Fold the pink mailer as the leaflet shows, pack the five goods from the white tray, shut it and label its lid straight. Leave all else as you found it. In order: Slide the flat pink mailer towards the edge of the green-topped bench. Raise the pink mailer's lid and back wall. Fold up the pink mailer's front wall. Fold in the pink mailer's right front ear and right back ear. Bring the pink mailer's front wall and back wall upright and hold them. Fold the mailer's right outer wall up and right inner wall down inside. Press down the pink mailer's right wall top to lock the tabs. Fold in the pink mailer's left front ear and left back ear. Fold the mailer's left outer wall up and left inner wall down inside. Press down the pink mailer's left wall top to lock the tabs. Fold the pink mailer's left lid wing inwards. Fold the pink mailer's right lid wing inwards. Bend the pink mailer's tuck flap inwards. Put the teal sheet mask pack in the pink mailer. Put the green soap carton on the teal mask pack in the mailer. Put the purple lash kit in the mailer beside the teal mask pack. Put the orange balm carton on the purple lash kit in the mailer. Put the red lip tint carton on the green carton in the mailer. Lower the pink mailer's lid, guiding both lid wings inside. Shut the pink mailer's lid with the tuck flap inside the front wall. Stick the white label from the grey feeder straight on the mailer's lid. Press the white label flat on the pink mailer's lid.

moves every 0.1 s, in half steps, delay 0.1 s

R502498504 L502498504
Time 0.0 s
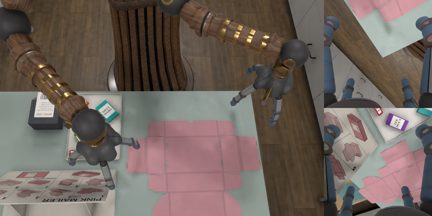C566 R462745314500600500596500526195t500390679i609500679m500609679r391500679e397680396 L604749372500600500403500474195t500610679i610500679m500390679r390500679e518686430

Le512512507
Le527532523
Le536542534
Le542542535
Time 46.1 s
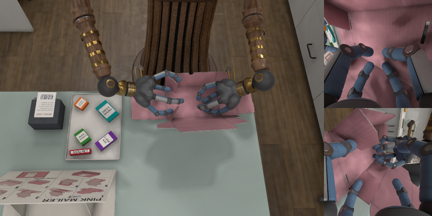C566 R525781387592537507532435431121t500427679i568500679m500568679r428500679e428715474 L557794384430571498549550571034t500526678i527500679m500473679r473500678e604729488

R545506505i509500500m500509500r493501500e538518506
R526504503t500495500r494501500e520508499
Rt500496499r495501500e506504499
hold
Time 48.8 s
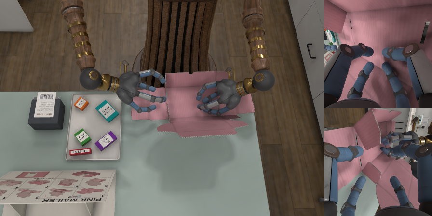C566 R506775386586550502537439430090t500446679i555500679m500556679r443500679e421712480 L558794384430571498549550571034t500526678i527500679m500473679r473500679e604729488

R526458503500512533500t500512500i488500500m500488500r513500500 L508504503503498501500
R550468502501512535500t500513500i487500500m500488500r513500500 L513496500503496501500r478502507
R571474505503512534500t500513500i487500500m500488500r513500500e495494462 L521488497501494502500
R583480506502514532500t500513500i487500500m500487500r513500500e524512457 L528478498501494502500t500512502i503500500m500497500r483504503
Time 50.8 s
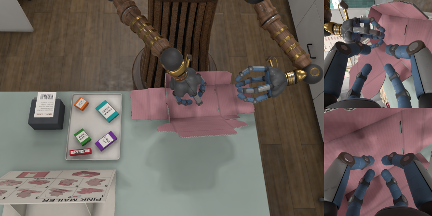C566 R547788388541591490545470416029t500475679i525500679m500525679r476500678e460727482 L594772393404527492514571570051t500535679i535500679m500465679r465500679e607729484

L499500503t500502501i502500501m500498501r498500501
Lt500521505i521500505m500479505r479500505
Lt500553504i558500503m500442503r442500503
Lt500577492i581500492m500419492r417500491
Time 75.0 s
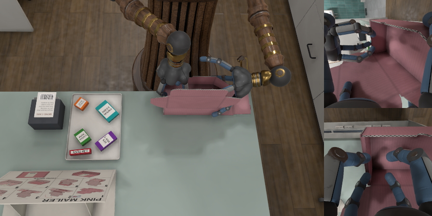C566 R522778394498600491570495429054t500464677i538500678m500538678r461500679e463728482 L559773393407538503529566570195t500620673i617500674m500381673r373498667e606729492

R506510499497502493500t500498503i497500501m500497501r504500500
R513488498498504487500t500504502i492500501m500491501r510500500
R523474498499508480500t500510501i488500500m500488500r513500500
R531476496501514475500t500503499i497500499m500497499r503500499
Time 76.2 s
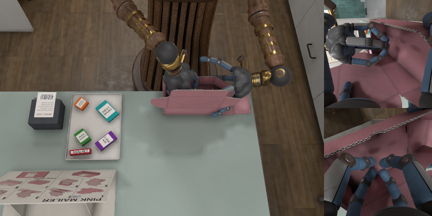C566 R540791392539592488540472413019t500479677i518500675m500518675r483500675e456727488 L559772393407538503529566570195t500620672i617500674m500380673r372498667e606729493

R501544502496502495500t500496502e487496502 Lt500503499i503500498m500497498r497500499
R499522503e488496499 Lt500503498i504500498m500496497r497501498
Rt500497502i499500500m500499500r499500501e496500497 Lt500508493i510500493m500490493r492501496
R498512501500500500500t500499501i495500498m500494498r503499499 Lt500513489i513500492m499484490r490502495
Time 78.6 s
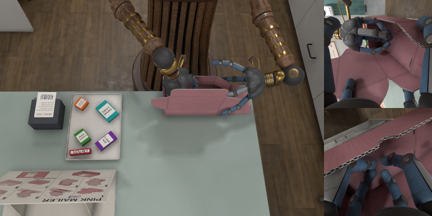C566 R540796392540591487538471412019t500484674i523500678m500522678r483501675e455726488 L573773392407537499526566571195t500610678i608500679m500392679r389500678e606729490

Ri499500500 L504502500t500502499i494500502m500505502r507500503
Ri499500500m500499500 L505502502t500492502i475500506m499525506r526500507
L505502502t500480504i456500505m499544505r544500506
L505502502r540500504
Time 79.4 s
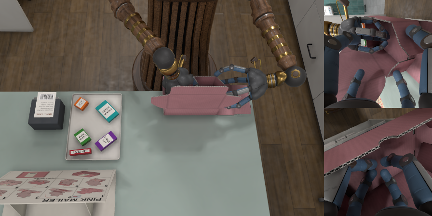C566 R540796392540591487538471412017t500484674i521500677m500521677r483501675e455726488 L575774392407538499526566571137t500590683i567500682m500433682r427500683e606729489

L500504500t500490497i498500497m500501497r506500497
Ri499500500m500499500r496499503 L498504501t500490499i496500499m500504499r507500499
L498504501t500492499i496500499m500504499r506500499
Ri500500499m500500499r495499503 L496504502i498500500m500502500r504500500
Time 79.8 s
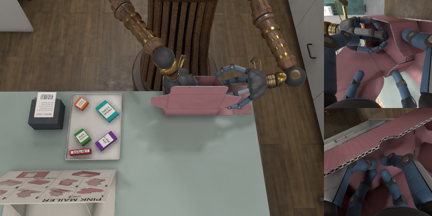C566 R540796392540591487538471412018t500484674i522500678m500522678r483501675e455726488 L575776392407538500526566571123t500578679i564500678m500436679r433499679e606729488

Ri501500500m500501500 L498504501
Rt500492505 L498504501r501501500
Rt500493504 L496504502i501500500m500499500r500501500
Ri499500500m500499500 L496506500r499501500
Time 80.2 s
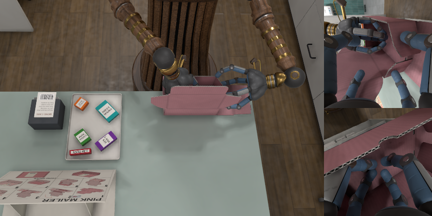C566 R540796392540591487538471412018t500484674i522500678m500522678r483501675e455726488 L575776392407538499526566571119t500575679i563500679m500437679r435499679e606729488

L496506502i502500500m500498500
L496506502
L496506502
Ri501500500m500501500 L496504502t500501500
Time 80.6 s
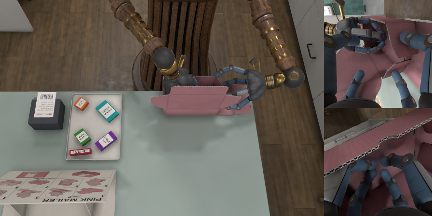C566 R540796392540591487538471412018t500484674i521500677m500521678r483500675e455726488 L575778392407538500526566571119t500574679i564500678m500435679r434499679e606729488

L496504500
L494506501t500500501i502500500m500498500r499501500
L490506503t500498500i505500500m500496500r496501500
Ri499500500m500499500r496500503 L487506502t500497500i507500500m500494500r495501500
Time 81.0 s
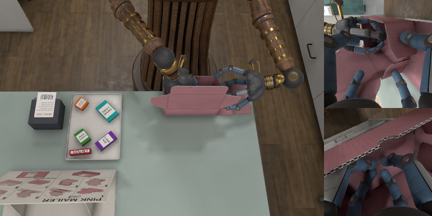C566 R540796392540591487538471412018t500484674i522500678m500522678r483500675e455726488 L574779392407538499526566571121t500575679i565500678m500435679r433499679e606729488

Rt500494504 L487504502m500494500r495501500
Ri498500499m500498499r496500502 L486504503
L483506502r497500500
Rt500493504i501500500m500501500r495499503 L477504502r498500501
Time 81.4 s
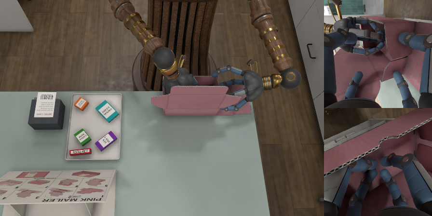C566 R540796392540591487538471412017t500484674i521500677m500521677r483501675e455726488 L572780392408538499526566571123t500571678i571500678m500429679r429500678e606729488

L468502502r498500501
Ri501500501m500501501 L456502501
Rt500494504i499500500m500499500r496499502 L449502500t500500501
L447500501r500498501
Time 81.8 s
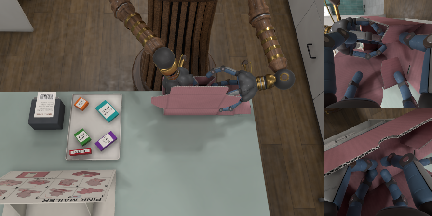C566 R540796392540591487538471412018t500484674i522500678m500522678r483501675e455726488 L565780392408538500527565571124t500572678i571500678m500428679r427501679e606729490

L450498502
Rt500493504r495499503 L466498503r500498500
Ri501500500m500501500
Rt500492505 L497500499r501498500
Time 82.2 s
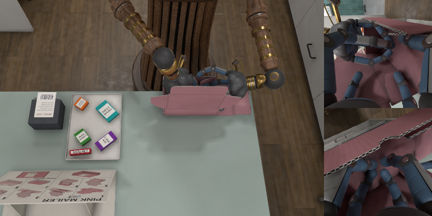C566 R540796392540591487538471412017t500484673i521500677m500521677r483501675e455726488 L557780392407538500526565571124t500571679i571500678m500428679r428501679e605729492

Ri502500501m500502501r494499504 Lr500498500
Ri501500500m500501500r495499503 L500500500
Rt500493504
Lt500501499r500498499
hold
Rt500494504i498500499m500498499r497499502 L503500501t500499499i498500500m500502500r501499499
Ri497500499m500497499 L536500500t500493500i493500500m500507500r506500500
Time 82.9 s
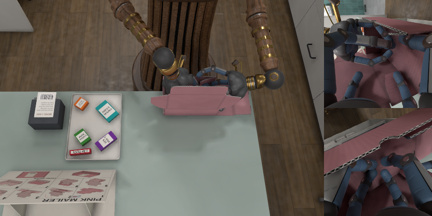C566 R540796392540591487538471412018t500484673i522500677m500522677r483501675e455726488 L557780392407537500526566571123t500571679i571500678m500428679r429500679e605729492

L575500499t500488500i488500500m500512500r511500500
L598500499t500488500i488500500m500512500r512500500
Rm500500501 L600500500t500488500i488500500m500512500r512500500
Ri501500501m500501501r496499503 L588500508502496499500t500489500i488500500m500512500r512500500
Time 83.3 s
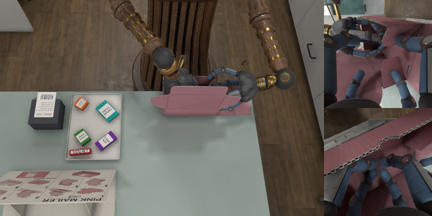C566 R540796392540591487538471412015t500485673i519500676m500519676r483501675e455726488 L570780392407537499526566571103t500561679i562500679m500438679r438500679e605729489

Rt500493504i502500501m500502501r495499503 L576498519501490497500t500489500i489500500m500512500r512500500
Ri503500501r494499503 L564498527501486497500t500489500i489500500m500512500r512500500
Rt500492505m500502501 L555496531501482497500t500489500i489500500m500512500r511500500
Ri502500501m500502501 L551498533501480497500t500489500i489500500m500512500r511500500e512498556
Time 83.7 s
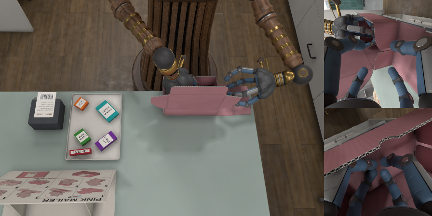C566 R540796392540591487538471412017t500485673i521500677m500521677r484501675e455726488 L587780395408538493521565573076t500547679i549500679m500452679r452500679e606729490

L551498533499480498500t500489500i489500500m500512500r512500500
L546502531499480498500t500490500i488500500m500512500r512500500
L542510531498480501500t500496500i494500500m500505500r505500500
Rm500501500r493499504 L536520534498482505500t500496500i495500500m500505500r505500500
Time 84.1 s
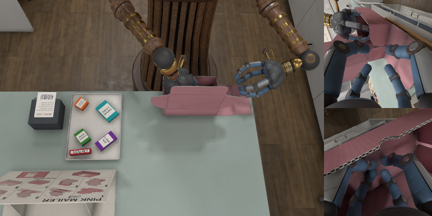C566 R540796392540591487538471412018t500485673i523500678m500522678r483501675e455726488 L599780401411540479511565575048t500533679i536500679m500465679r465500679e608729502

Ri501500500 L532528533497482508500t500497499i495500498m500505498r505500498
L529532533496482506500t500487494i482500491m500519491r519500491
L527534533496482506500t500501500i499500500m500501500r501500500
Ri499500500r494499503 L526534534497482508500t500495498i492500497m500508497r508500497
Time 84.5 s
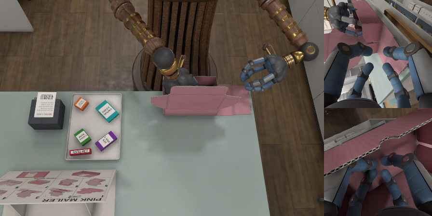C566 R540796392540591487538471412019t500485673i523500678m500523678r483501675e455726488 L606786408413536466498566575034t500527677i527500676m500474677r474500677e608728510

Rm500499500 L526534534497482508500t500506504i509500505m500491505r491500505
L527534533496482506500i505500503
L526532534496484506500
L518522523498488505500
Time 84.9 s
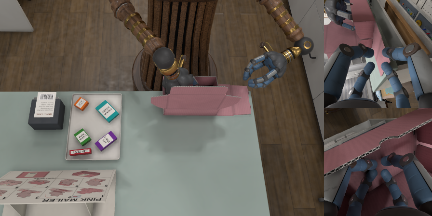C566 R540796392540591487538471412018t500485673i523500678m500523678r483501675e455726488 L612793414417530454484568572035t500528678i527500678m500474678r473500678e607727515

Lt500501500
Ri501500500m500501500
Rr493499504
hold
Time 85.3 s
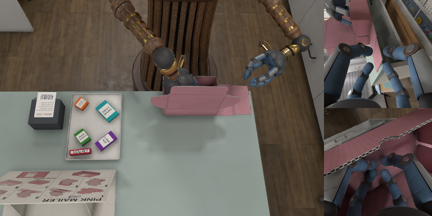C566 R540796392540591487538471412018t500485673i523500678m500522678r483501675e455726488 L615796417418527449479568570039t500530679i529500679m500471679r470500679e606726516

hold
hold
Ri499500500m500499500r494499503 L497500499
hold
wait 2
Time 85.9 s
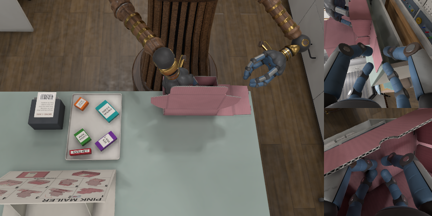C566 R540796392540591487538471412018t500485673i523500678m500523678r483501675e455726488 L614796417418527449479568570039t500530679i529500679m500471679r470500679e606726516

Rm500501500 L499524498498498501500
Ri501500500r493499504 L497550495499494503500
L497560495499494503500
L495556494499494503500
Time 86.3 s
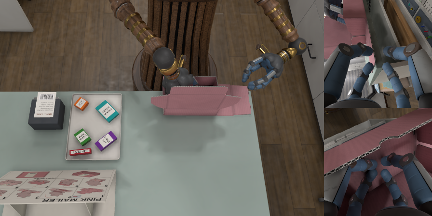C566 R540796392540591487538471412019t500485673i523500678m500523678r483501675e455726488 L614803416419525447476568569040t500530679i529500679m500471679r470500679e607727512

L480538490
L467516487500498500500
Ri499500500m500499500r494499503 L470486492501498497500
L479458497504500494500
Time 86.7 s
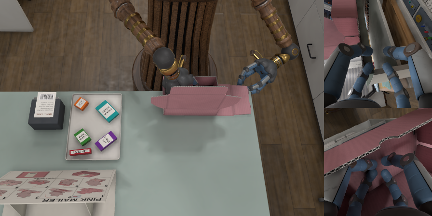C566 R540796392540591487538471412019t500485674i523500678m500523678r483501675e455726488 L609808413421524444473569568040t500530679i529500679m499471679r470500679e606728510

L482434495506506490500
L480422492508512485500m503499500
L479426488509520482500
Ri501500500m500501500r493499504 L483438488508528485500e521500498
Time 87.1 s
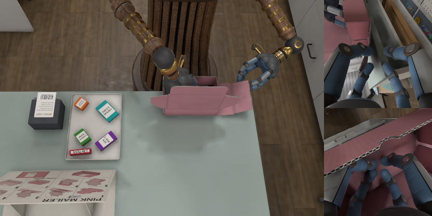C566 R540796392540591487538470412018t500485673i523500678m500523678r483501675e455726488 L606796413420534451484567573039t500530679i529500679m499471679r470500679e605726520

L488452488506534488500
Rt500491505 L488462488505536491500t500502500i503500500m501496500r497500500
L487466486503536492500m501495500
L485468483502536490500t500502500r498500500
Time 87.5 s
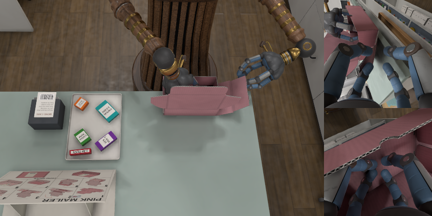C566 R540796392540591487538470412019t500485673i523500678m500523678r483501675e455726488 L603786411414544473508564577041t500531679i530500679m500470678r469500679e609726516

Rt500492505i499500500m500499500r494499503 L483472479502536490500m501496501
L480472476501536493500t500503500i503500500m501494501r498500500
L480474472501534493500m501494501r497500500
L476476465500528491500r498500500
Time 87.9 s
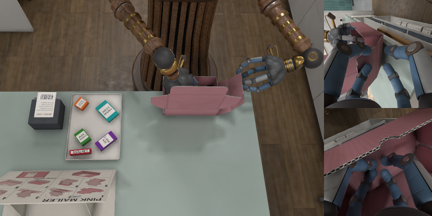C566 R540796392540591487538470412018t500485673i523500678m500523678r483501675e455726488 L599780407413549496531562572048t500533679i533500679m501466679r467500679e610729501

L468476451499518489500t500503500i504500500m500494501r496500500
Ri501500500m500501500 L458476440498508487500i502500500
Rr493499504 L449478445489496487500t500506500i506500500m499491500r494500500
L439480456480488487500t500502500i502500500m500495500r498500500e516500546
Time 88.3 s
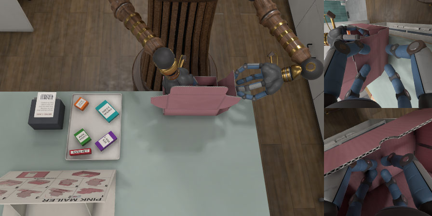C566 R540796392540591487538471412018t500485673i523500678m500523678r483501675e455726488 L592775396418556504544560567056t500537679i536500679m501461679r463500679e607729488

L430486479483488484500t500505500i506500500m500491500r494500500
L422492495492494479500r496500500
Rm500499500r494499503 L435512503498496477500
L452528501498496479500
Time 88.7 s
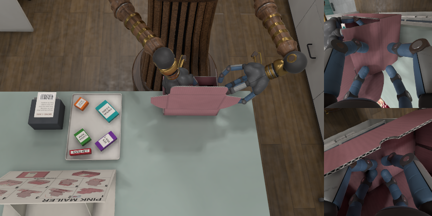C566 R540796392540591487538470412019t500485673i523500678m500523678r483501675e455727488 L577774391427568494549559565068t500542679i541500678m500454679r458500679e610729497

L474524501497496486500t500501500m500502500
L490510503m500505500
Rm500501500r493499504 Li501501501
Li502501501
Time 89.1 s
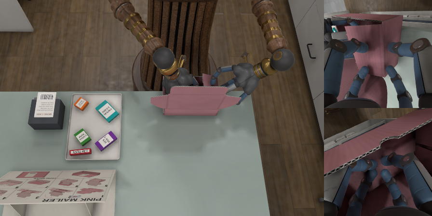C566 R540796392540591487538470412018t500485673i523500678m500523678r483501675e455727488 L572778391433574492553554565068t500543679i542499678m500455679r457500679e611729500

Rt500491505 L498504501
L493522499499500494500
L488540497500500487500t500499500i501501501m500502500r501500500
Rt500492505i499500500m500499500r494499503 L484542499499498476500t500496499i496501499m500505499r505500499
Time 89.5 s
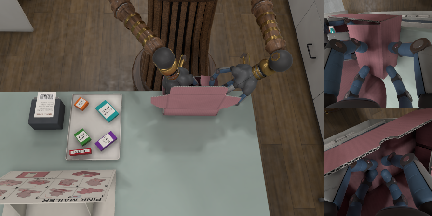C566 R540796392540591487538470412019t500485673i523500678m500523678r483501675e455727488 L572781391435576492554553565067t500543679i544499679m500457679r457500679e611729500

L483534502500496467500t500494498i492501497m500508497r508500497
L485524505500496462500t500501500i498501500m499500500r501499500
L487516504500496462500t500502501i501502501m500499501
L486514503500496462500t500497499i495502499m500504499r506498498
